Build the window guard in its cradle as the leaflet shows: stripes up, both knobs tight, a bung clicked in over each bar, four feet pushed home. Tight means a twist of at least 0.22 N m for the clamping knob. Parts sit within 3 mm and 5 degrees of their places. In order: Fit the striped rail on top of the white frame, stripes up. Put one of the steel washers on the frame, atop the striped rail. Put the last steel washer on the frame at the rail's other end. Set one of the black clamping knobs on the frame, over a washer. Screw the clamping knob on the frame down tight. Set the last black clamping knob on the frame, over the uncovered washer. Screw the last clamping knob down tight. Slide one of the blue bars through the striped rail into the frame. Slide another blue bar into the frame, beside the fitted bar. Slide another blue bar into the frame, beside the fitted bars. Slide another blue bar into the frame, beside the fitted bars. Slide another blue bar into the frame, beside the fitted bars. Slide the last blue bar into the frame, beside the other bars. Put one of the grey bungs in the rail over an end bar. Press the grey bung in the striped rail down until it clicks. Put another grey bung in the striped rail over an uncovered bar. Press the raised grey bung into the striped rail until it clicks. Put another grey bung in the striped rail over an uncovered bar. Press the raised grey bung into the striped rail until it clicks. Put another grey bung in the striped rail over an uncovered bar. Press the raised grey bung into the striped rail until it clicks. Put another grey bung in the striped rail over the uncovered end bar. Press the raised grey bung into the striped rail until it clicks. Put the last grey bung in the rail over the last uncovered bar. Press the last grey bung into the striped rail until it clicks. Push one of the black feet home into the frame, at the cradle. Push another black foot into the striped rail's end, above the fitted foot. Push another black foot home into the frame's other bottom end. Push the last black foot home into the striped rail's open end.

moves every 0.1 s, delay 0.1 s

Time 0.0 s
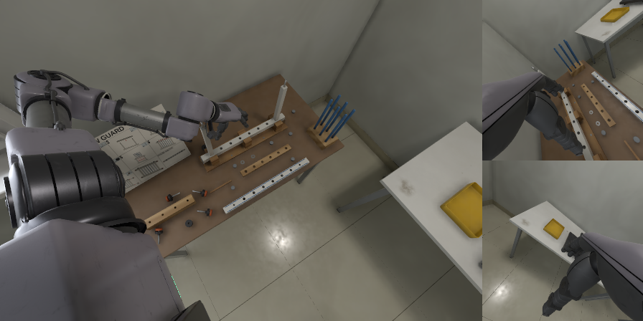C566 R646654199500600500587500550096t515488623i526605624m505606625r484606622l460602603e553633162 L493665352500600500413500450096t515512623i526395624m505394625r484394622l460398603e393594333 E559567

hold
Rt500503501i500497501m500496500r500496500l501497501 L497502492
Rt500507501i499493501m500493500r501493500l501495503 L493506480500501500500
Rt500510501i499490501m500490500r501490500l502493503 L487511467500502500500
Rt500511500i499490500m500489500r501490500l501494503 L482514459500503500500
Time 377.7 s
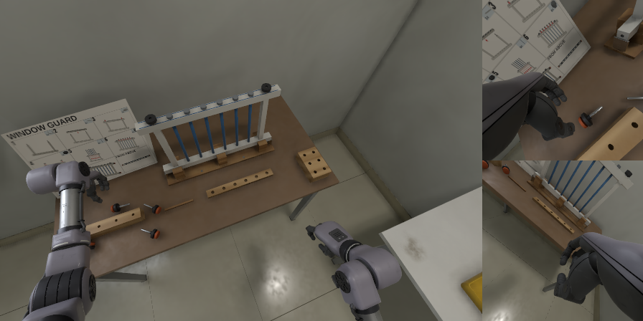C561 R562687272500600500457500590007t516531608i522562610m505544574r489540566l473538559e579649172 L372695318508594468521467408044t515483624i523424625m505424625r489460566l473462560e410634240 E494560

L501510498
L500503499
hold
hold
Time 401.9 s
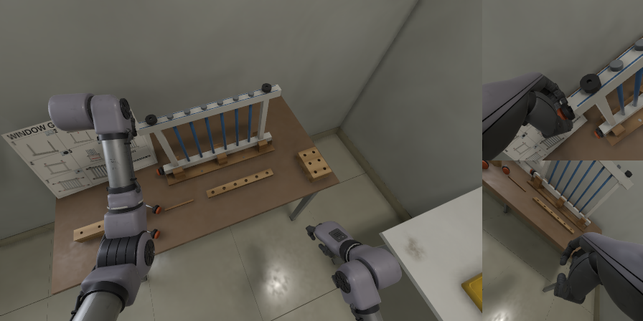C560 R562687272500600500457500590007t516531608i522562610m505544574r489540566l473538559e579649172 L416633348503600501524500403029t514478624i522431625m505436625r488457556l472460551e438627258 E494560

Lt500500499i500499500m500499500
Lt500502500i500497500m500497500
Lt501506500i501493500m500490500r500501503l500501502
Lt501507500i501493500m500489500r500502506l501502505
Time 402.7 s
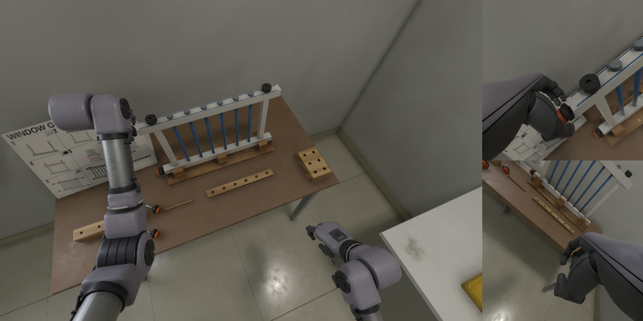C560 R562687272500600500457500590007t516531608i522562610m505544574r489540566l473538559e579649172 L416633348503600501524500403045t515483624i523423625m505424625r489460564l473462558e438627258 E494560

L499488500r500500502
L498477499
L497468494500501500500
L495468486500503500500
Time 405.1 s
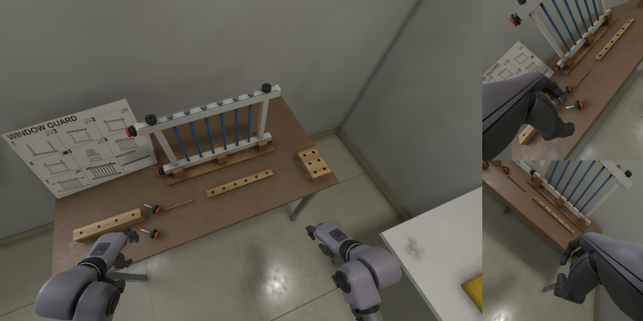C560 R562687272500600500457500590007t516531608i522562610m505544574r489540566l473538559e579649172 L416680260501600500500500400044t515483624i523424625m505424625r489460566l473462559e414644158 E494560

L501524468
L500516478
L500508490
hold
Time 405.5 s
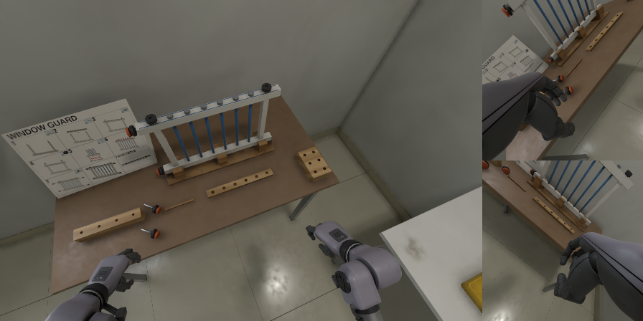C561 R562687272500600500457500590007t516531608i522562610m505544574r489540566l473538559e579649172 L416686253501600500499500400044t515483624i523424625m505424625r489460566l473462559e413637147 E494560

hold
hold
Rt500500501i500501502m500500501
Rt499494508i501510511m500501512
Rt499478516i502526516m500514535
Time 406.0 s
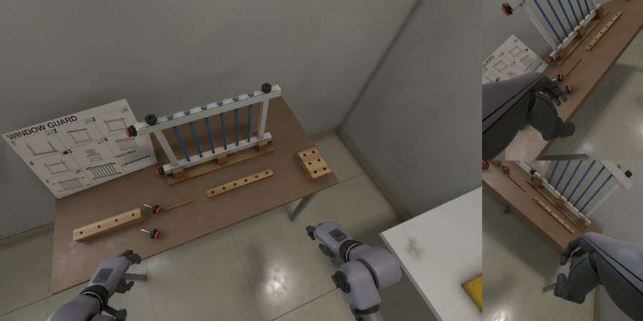C560 R562687272500600500457500590013t515528613i523568618m505543581r489540566l473538559e579649172 L416686253501600500499500400044t515483624i523424625m505424625r489460566l473462559e413637147 E494560

Rt499464514i503537512m500537547
Rt501468507i503531503m500557537
Rt501479500i501515499m500544517
Rt501489498i501506498m500527502
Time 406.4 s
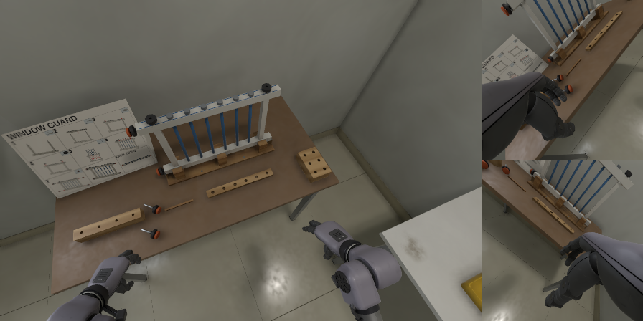C560 R562687272500600500457500590090t515493624i526602626m505595626r489540566l473538559e579649172 L416686253501600500499500400044t515483624i523424625m505424625r489460566l473462559e413637147 E494560

Rm500512499
hold
hold
B500500502
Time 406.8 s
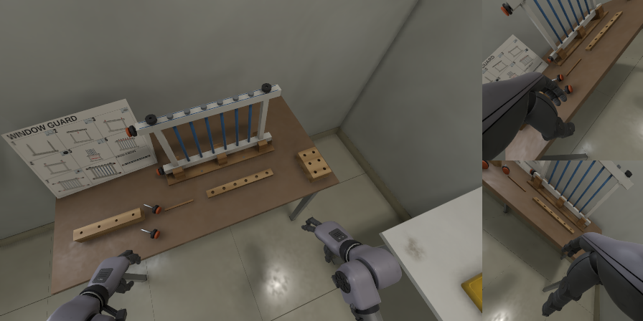C560 R562687272500600500457500590096t515488623i526606624m505606625r489540566l473538559e579649171 L416686253501600500499500400044t515483624i523424625m505424625r489460566l473462559e413637147 E494560

B499501508
B499503518
B498505528
B497506538
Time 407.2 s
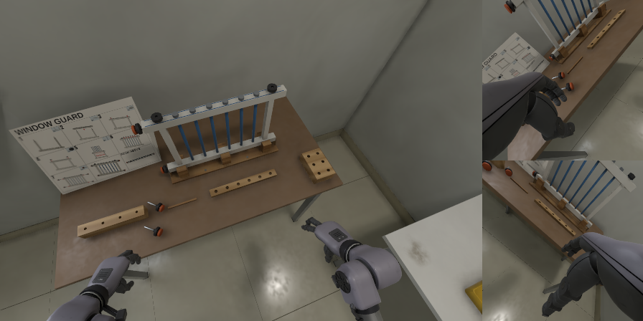C559 R558683280500600500454500589096t515487623i526606624m505606625r489540566l473538559e578645180 L413682257501600500502500400044t515483624i523424625m505424625r489460566l473462559e412633151 E494560

B496507547
B495509556
B494510562
B494511569
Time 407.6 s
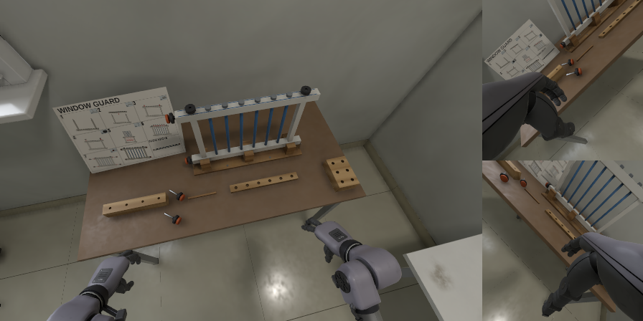C560 R558683281500600500451500587096t515487623i526606624m505606625r489540566l473538559e582645182 L414682252501600501506500400044t515483624i523424625m505424625r489460566l473462559e417633146 E494560

B493512575
B493513578
B493513582
B492513584
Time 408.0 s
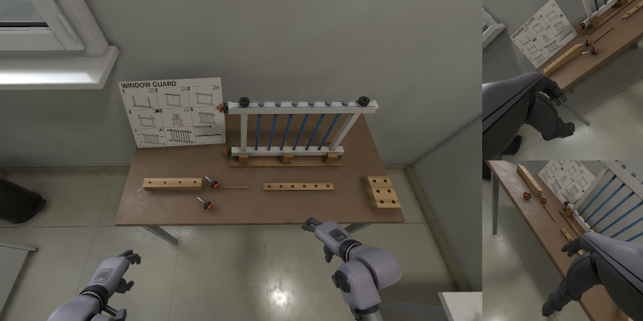C560 R552682284500600500447500585096t515487623i526606624m505606625r489540566l473538559e581644184 L410681249502600501510500401044t515483624i523424625m505424625r489460566l473462559e416631147 E494560

B492514588
B492514587
B492514586
B492513583
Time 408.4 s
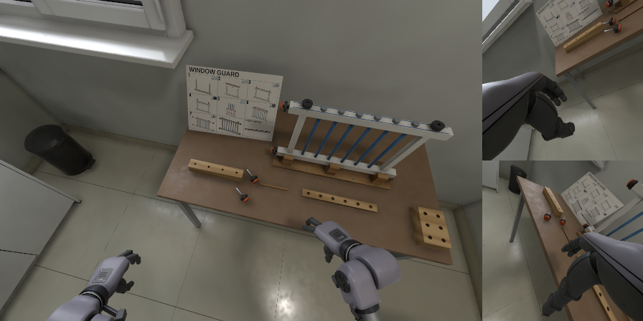C560 R552685283501600500448500585096t515487623i526606624m505606625r489540566l473538559e579648182 L409685249502600501509501400044t515483624i523424625m505424625r489460566l473462559e414635146 E494560

B493513581
B494512574
B494511570
B494510562
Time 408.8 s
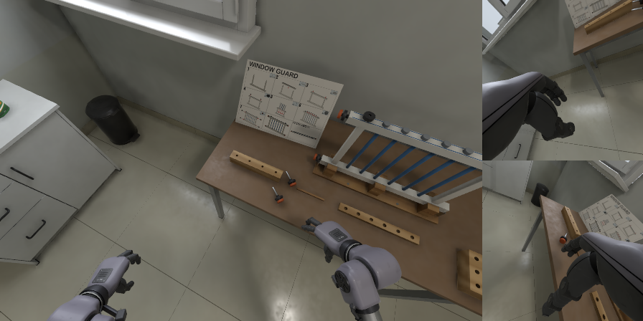C560 R555684282500600500450500586096t515487623i526606624m505606625r489540566l473538559e581646181 L412683250502600501508501400044t515483624i523424625m505424625r489460566l473462559e416634147 E494560

B495509554
B496508548
B497506539
B497504529
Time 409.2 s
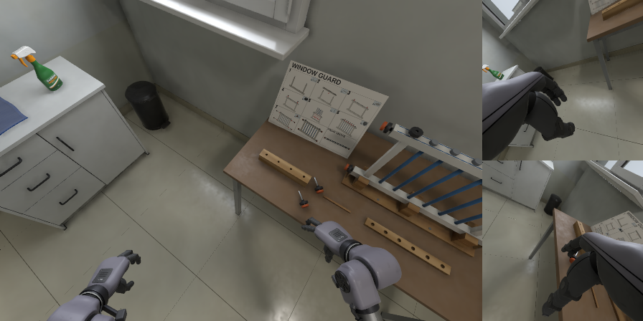C560 R560684282500600500452500588096t515487623i526606624m505606625r489540566l473538559e583646182 L416683254501600501505501400044t515483624i523424625m505424625r489460566l473462559e418633150 E494560

B498503519
B499502509
hold
hold
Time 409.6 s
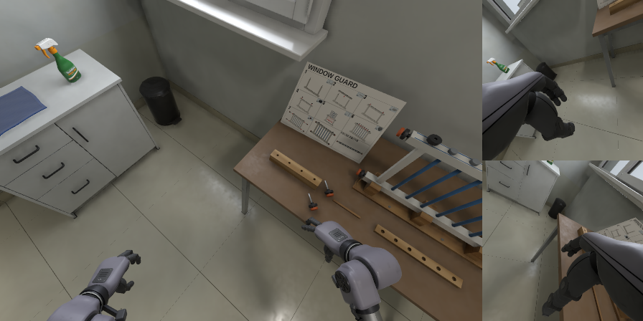C560 R561684278500600500455500589096t515487623i526606624m505606625r489540566l473538559e580646177 L416683256501600500501500400044t515483624i523424625m505424625r489460566l473462559e414634150 E494560

hold
hold
L500500500
hold
hold
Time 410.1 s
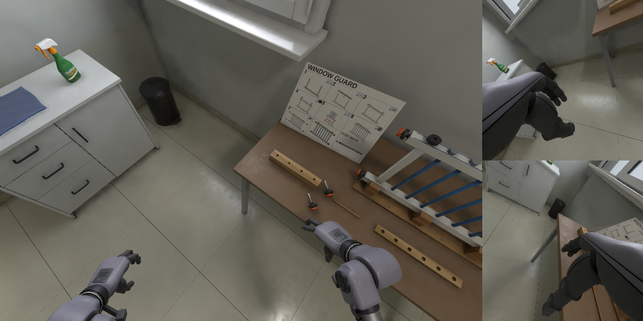C560 R561684278500600500455500589096t515487623i526606624m505606625r489540566l473538559e580646177 L416683255501600500501500400044t515483624i523424625m505424625r489460566l473462559e414634150 E494560

R503500506500505500500t500503501i499494501m500497500
R507500513501511500500t500506501i499490501m500494500
R509499519502516501500t500509501i499488501m500491500
R511499522502519501500t499510501i499490500m500490500
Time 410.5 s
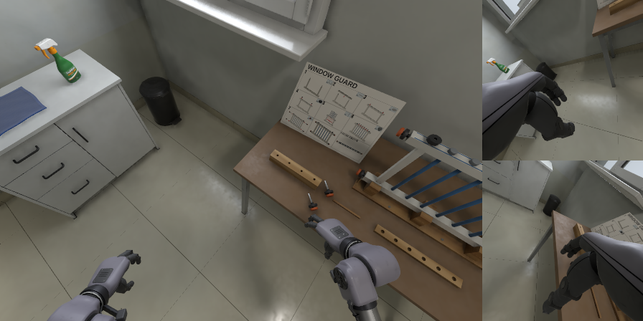C560 R564684283499600502471498596087t516495624i525594625m505599625r489540566l473538559e578647179 L416683256501600500501500400044t515483624i523424625m505424625r489460566l473462559e414634150 E494560

R511499523502520500500t499511500i499490500m500489500
R511499523502520500500t500511500i499490500m500489500
R510498523502520500500t500511500i499489500m500489500
R511498523502520499500t500511500i499490500m500489500
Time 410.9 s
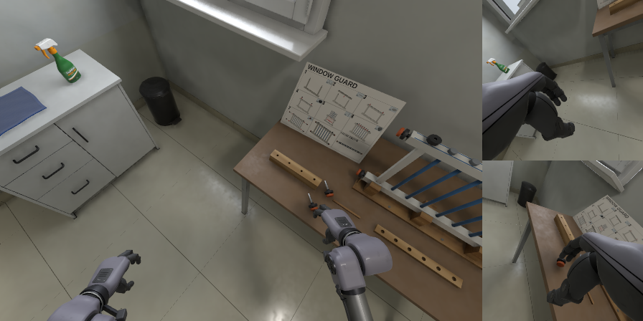C560 R568683291499600504495496600063t515507624i524583625m505587625r489540566l473538559e572651186 L416683255501600500501500400044t515483624i523424625m505424625r489460566l473462559e414634150 E494560

R511498523502520499500t500511500i500495500m500490500
R510498522502520499500t500503500i500497500m500495500
R510497522502520499500t500503500m500496500
R510497522502520499500i500498500m500499500
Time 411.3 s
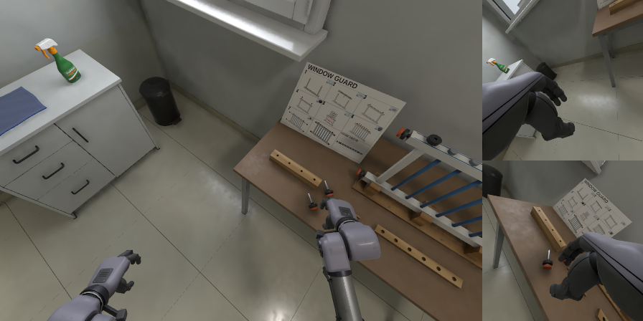C560 R573682302502600507527493596047t515515625i523577625m505577625r489540566l473538559e565653195 L416683255501600500501500400044t515483624i523424625m505424625r489460566l473462559e414634150 E494560

R510498522502520499500t501511498i500494499m500494498r500500498l500500499
R510498522502520499500t500501500i500499500m500499500r500499500l500500501
R509498522502520498500t500499500i500501500
R509499521502521498500t499496501r500500501l500500501
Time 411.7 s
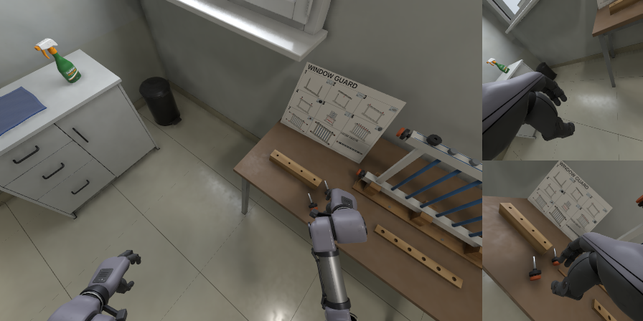C560 R577681310504600508549491586042t515519624i523575625m505575625r489539566l473538560e559655205 L416683255501600500501500400044t515483624i523424625m505424625r489460566l473462559e414634150 E494560

R509500521501521498500t500499500
R510501521501521499500
R510502521501520499500
R510505520502520498500
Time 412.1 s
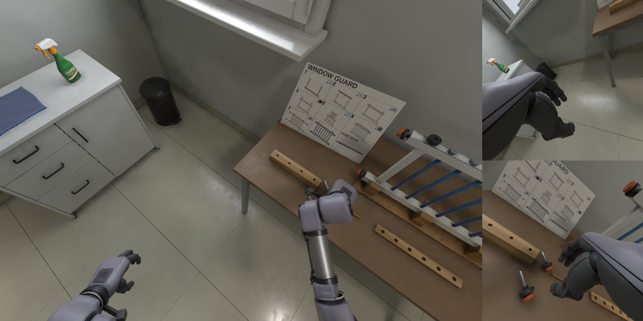C560 R581682318508599508572489568044t515518624i523576625m505576625r489540566l473538560e556654218 L416683256501600500501500400044t515483624i523424625m505424625r489460566l473462559e414634150 E494560

R509508518501519498500
R509511516501520498500
R509513514501520498500
R509516512501520498500
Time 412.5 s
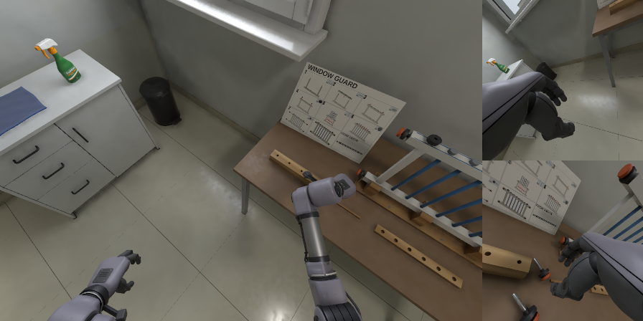C560 R585686325513599507588486545044t515518624i523576625m505576625r489540566l473538560e554652229 L416683256501600500501500400044t515483624i523424625m505424625r489460566l473462559e414634150 E494560

R507517510501520498500
R506517508500519498500
R504514505500515498500
R503509502500510499500
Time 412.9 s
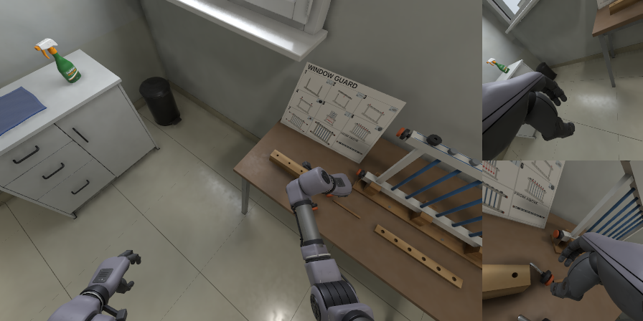C560 R587693328517599503596483521044t515518624i523576625m505576625r489540566l473538560e553649239 L416683256501600500501500400044t515483624i523424625m505424625r489460566l473462559e414634150 E494560

R502505500
hold
R500500500
hold
hold
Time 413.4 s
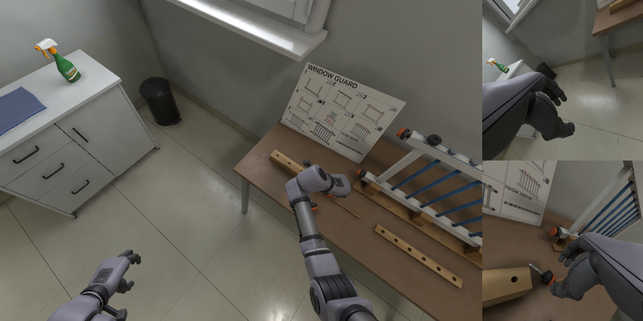C560 R588694328517599503597483517044t515518624i523576625m505576625r489540566l473538560e553648241 L416683255501600500501500400044t515483624i523424625m505424625r489460566l473462559e414634150 E494560

hold
R503512501500501500500
R507524501
R508529501500501500500
R506526501
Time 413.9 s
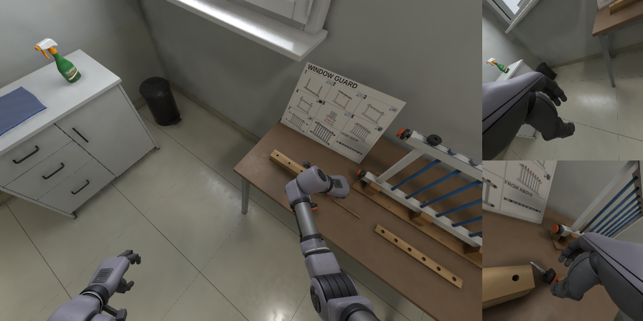C560 R590701329517599502597483516044t515518624i523576625m505576625r489540566l473538560e554648242 L416683255501600500501500400044t515483624i523424625m505424625r489460566l473462559e414634150 E494560

R504521501
R503514500
R501506500
hold
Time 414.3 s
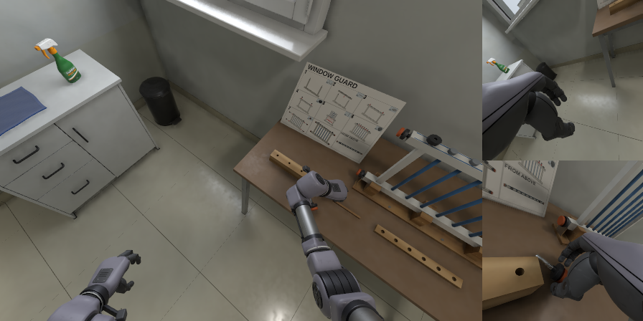C560 R591708329517599503597483516044t515518624i523576625m505576625r489540566l473538560e555647244 L416683255501600500501500400044t515483624i523424625m505424625r489460566l473462559e414634150 E494560

R500500500
Rt500502500i500498500m500498500
Rt500505500i500495500m500495500
R500500500m500495500
Rt500504500i500495500m500495500
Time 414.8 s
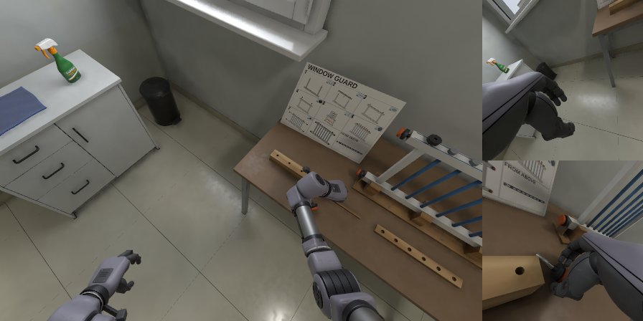C560 R591708329517599503597483516038t515520624i523573625m505573625r489540566l473538560e555647243 L416683255501600500501500400044t515483624i523424625m505424625r489460566l473462559e414634150 E494560

Rt500504500i500495500m500495500
Ri500495500m500495500
Rt500499500i500501500m500495500
Ri500501500m500495500
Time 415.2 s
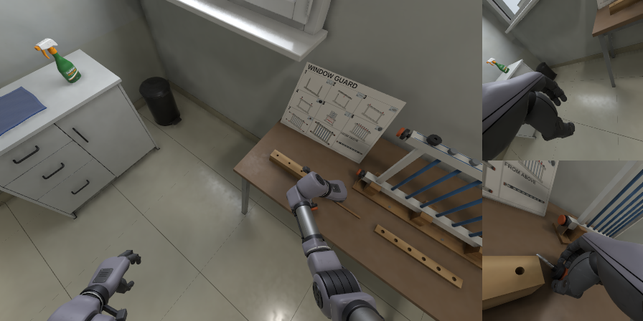C560 R591708329517599503597483516030t515523624i522569626m505567625r489540566l473538560e555647244 L416683255501600500501500400044t515483624i523424625m505424625r489460566l473462559e414634150 E494560

Rt500502500i500498500m500499500
Rt501511498i499493499m500497498r500500499l500500499
Rt501521495i499489497m500493496r500500497l500500497
Rt502526492i499487496m500489495
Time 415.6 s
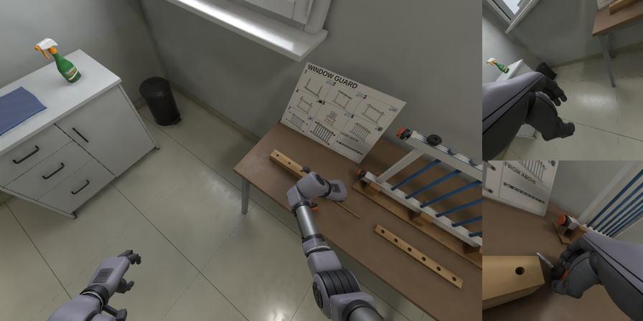C560 R591708329517599503597483516028t515524624i522568626m505564625r489540566l473538559e555647244 L416683255501600500501500400044t515483624i523424625m505424625r489460566l473462559e414634150 E494560

Ri499487496r500500497
Rt503525492i499486496m500488495r500500497l500500498
Rt504526492l500500498
Rr500500497l500500498
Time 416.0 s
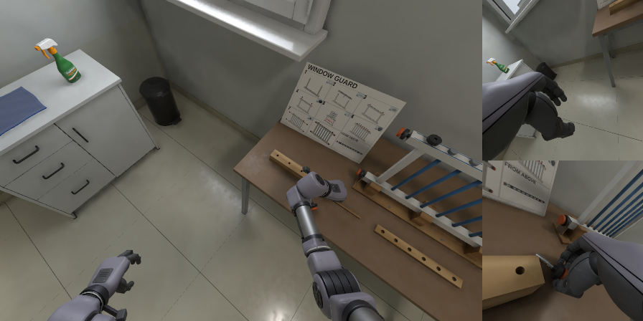C560 R591708329517599503597483516026t514525624i522567625m505564624r489540561l473538556e555647244 L416683255501600500501500400044t515483624i523424625m505424625r489460566l473462559e414634150 E494560

Rt504527491r500501497l500500498
R500499500i499486496l500501498
R500491499r500501497l500501498
R502482497
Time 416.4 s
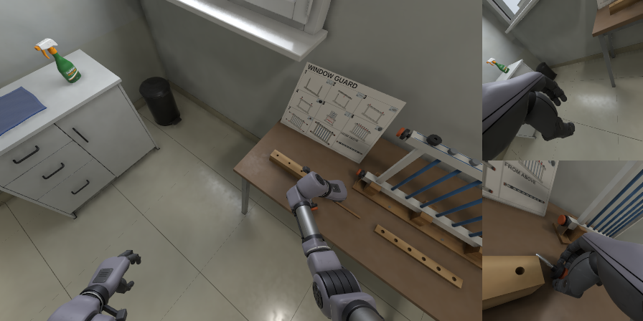C560 R591705328517599503597483516025t515525624i522567625m505564624r488541557l473539553e555647243 L416683255501600500501500400044t515483624i523424625m505424625r489460566l473462559e414634150 E494560

R515480490500499500500i499485496r500501498l500501498
R530482482500497500500
R542483475500496500500
R545484473499496501500
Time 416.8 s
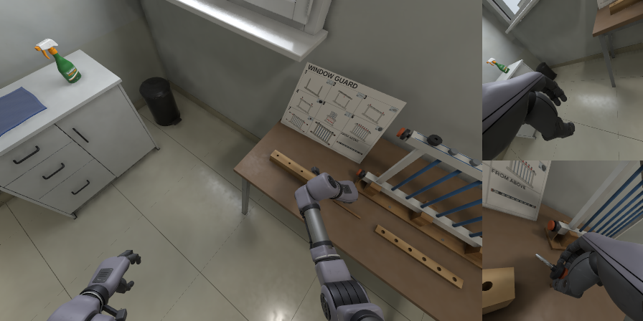C560 R601699322516599504597483519025t515525624i522567625m505564624r488542556l472540551e563651234 L416683255502600500501500400044t515483624i523424625m505424625r489460566l473462559e414634150 E494560

R545485474499496501500
R546486475499495501500
R548488474499495501500
R548491473499496501500
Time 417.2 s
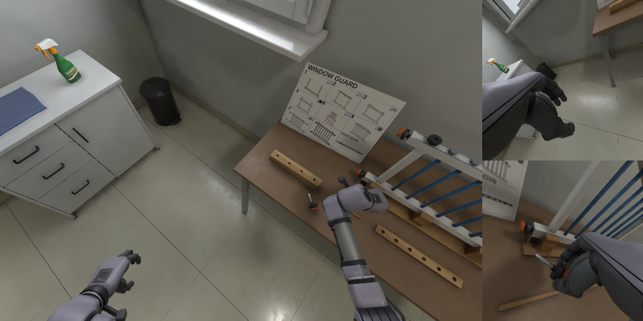C560 R622693310514599503595485526025t515525624i522567625m505564624r488542556l472540551e582650221 L416683255502600500501500400044t515483624i523424625m505424625r489460566l473462559e414634150 E494560

R547494473499496501500
R547496472499495501500
R547497471499495501500
R547495470500495501500
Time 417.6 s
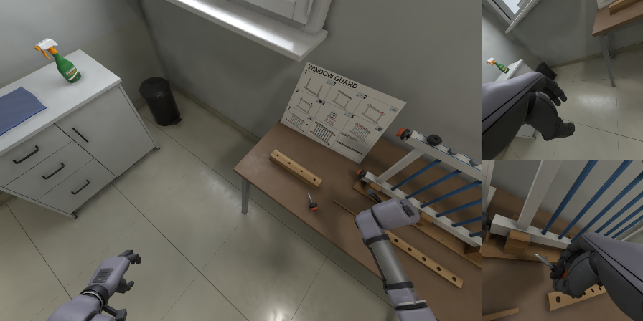C560 R641691299513599503594487533025t515525624i522567625m505564624r488542556l472540551e605641208 L416683255502600500501500400044t515483624i523424625m505424625r489460566l473462559e414634150 E494560

R546494472500495501500
R543494474499495501500
R532495480499496501500
R522496486
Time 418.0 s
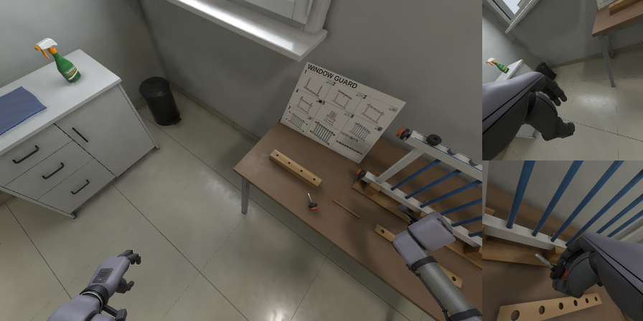C560 R656689290511599503592488538025t515525624i522567625m505564624r488542556l472540551e625621199 L416683255502600500501500400044t515483624i523424625m505424625r489460566l473462559e414634150 E494560

R511498493500499500500
hold
hold
hold
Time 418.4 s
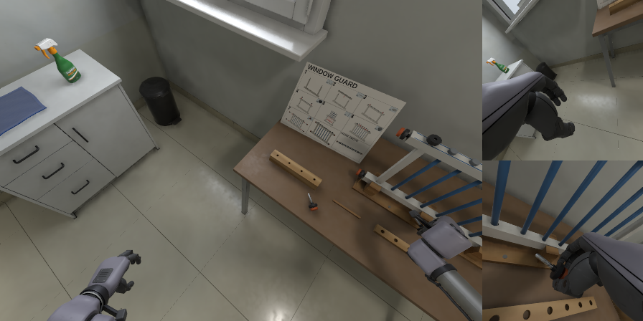C560 R659689288511599503591488539025t515525624i522567625m505564624r488542556l472540551e628617198 L416683255501600500501500400044t515483624i523424625m505424625r489460566l473462559e414634150 E494560

hold
hold
R500501500
R501501499m500489496r500501500l500501499
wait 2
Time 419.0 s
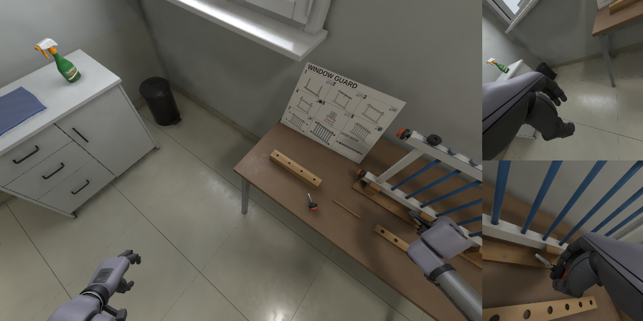C560 R659689288511599503591488539025t515525624i522567625m505564624r488543556l472540551e628617198 L416683255501600500501500400044t515483624i523424625m505424625r489460566l473462559e414634150 E494560

hold
hold
B497497500
B490489499
B479478498
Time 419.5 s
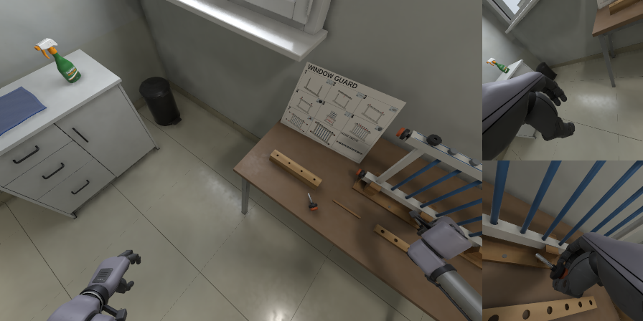C560 R659689287511599503591488539025t515525624i522567625m505564625r488543556l472541550e630617197 L416683255501600501501501400044t515483624i523424625m505424625r489460566l473462559e416634149 E494560

B468468498
B461461497
B458458497
Rt505527491 B460459497
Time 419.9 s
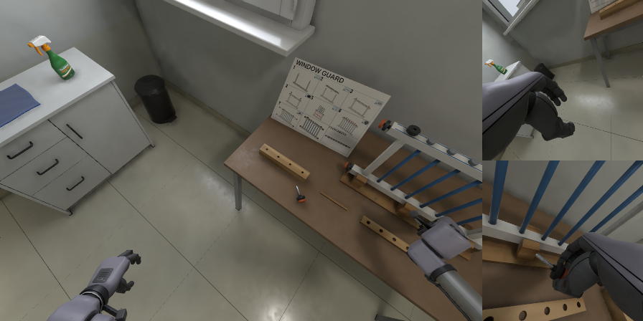C560 R669689283512599503591488539025t515525624i522567625m505564625r488543556l472541550e638617193 L426683252501600500501500400044t515483624i523424625m505424625r489460566l473462559e423634146 E494560

B464464498
B472472498
B484485499
hold
